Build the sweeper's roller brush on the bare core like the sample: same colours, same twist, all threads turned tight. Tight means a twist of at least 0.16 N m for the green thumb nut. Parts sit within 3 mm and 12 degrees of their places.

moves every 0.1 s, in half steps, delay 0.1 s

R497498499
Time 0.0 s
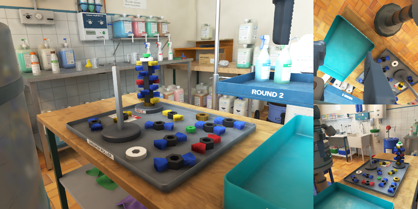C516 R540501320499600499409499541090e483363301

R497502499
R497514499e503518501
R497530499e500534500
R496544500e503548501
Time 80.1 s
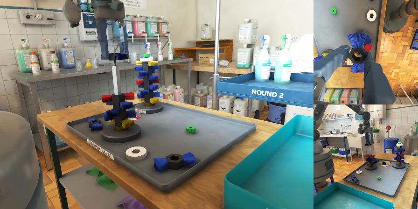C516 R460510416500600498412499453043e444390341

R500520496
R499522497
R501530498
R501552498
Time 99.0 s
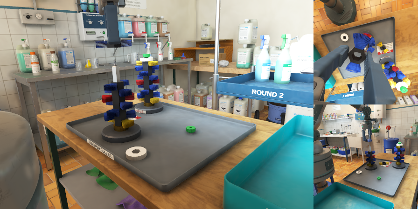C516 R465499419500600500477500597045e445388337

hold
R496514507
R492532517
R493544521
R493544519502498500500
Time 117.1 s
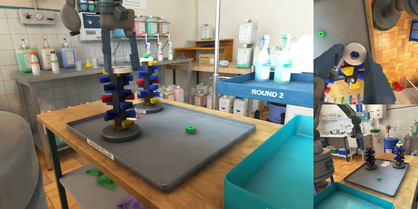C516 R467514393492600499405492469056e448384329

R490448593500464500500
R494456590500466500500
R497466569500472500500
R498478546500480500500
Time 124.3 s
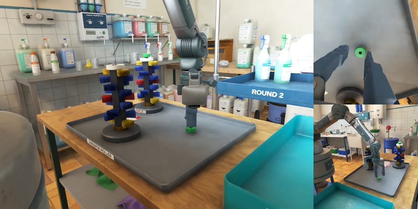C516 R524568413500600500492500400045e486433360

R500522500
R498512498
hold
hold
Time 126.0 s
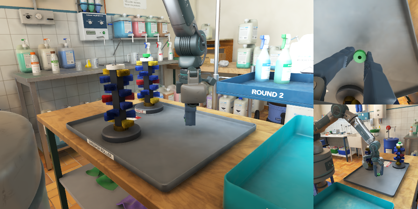C516 R523563413500600500493500400031e485430359

R444412506500494500500
R436410506500494500500
R434410505500494500500
R434410504498494500500
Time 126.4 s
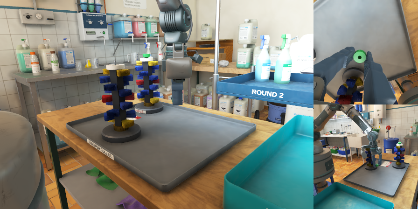C516 R512545414501600501497501400031e476416355

R434410505498492502500
R434412505500492502500
R432414504500492502500
R428416503500492500500
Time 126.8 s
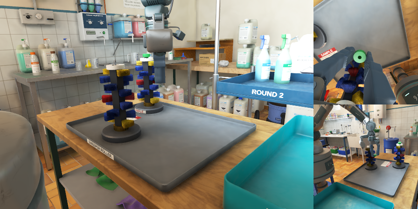C516 R498527415500600500502500400031e466403350

R426418504500490500500
R420424504500488502500
R416430504500484502500
R413438502498480502500
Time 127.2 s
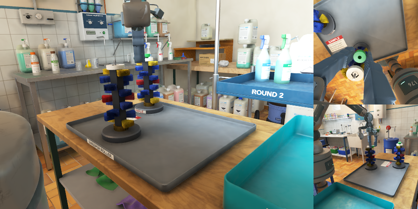C516 R483511416500600500510500401031e455393343

R417444502498476502500
R433458501500480502500
R453472500502484500500
R478486499
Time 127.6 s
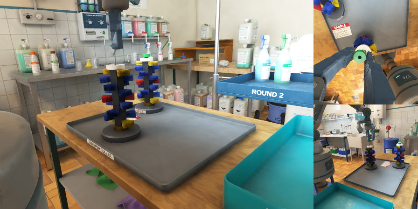C516 R467501417500600500525500403031e446388338

R494492498
R501496498499500502500
R501498498
hold
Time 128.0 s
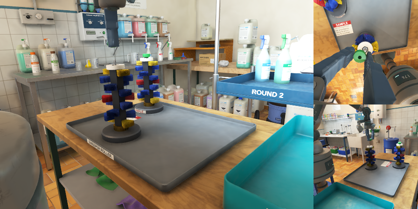C516 R465500417500600500527500404031e445387337

hold
hold
R501498496
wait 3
R503510490499500498500
R504522485
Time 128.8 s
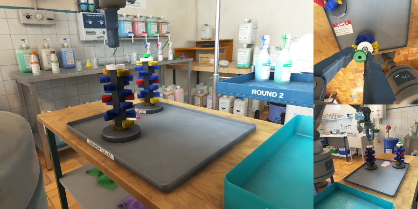C516 R466500417500600500527500404031e445388337

R503530482499500498500
R504528487
R503524490
R502520494500502500500
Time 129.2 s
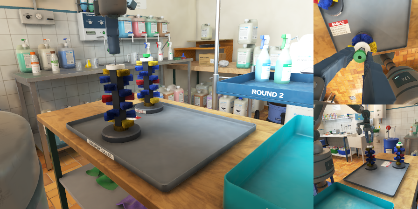C516 R466506415501600499527499404031e445388338

R497514497500516500500
R495508496500530500500
R495502497500536500500
R494502497500538500500
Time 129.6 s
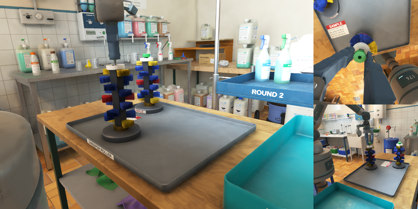C516 R466509414501600499517498401031e446389340

R494500499500538500500
R494500498500538500500
R496500498500538502500
R496502498500536502500
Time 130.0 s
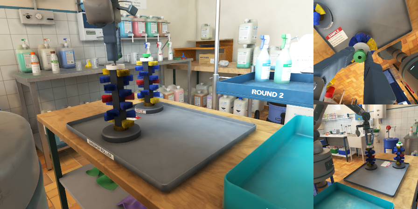C516 R465510414501600498489498401031e445389340

R498500498500524500500
hold
hold
hold
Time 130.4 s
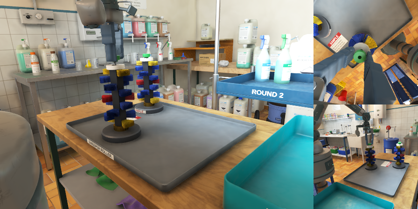C516 R464511414501600498472498404031e445390341

R498502499502524499500
R494508500502552499500
R491508503501578502500
R490506507499596503500
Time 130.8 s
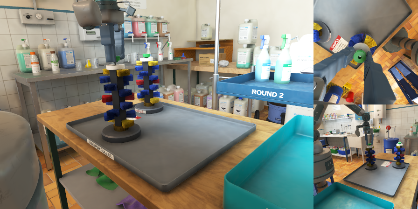C516 R464511415501600498456499410031e445390341

R490504510499608503500
R492504511500610503500
R494504513501610503500
R498504514501610503500
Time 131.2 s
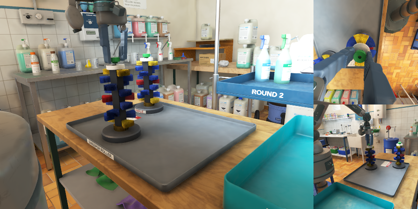C516 R462512416500600498407499463031e445391343

R501504515502610502500
R504504514502608504500
R507504513503608504500
R509504511503610503500
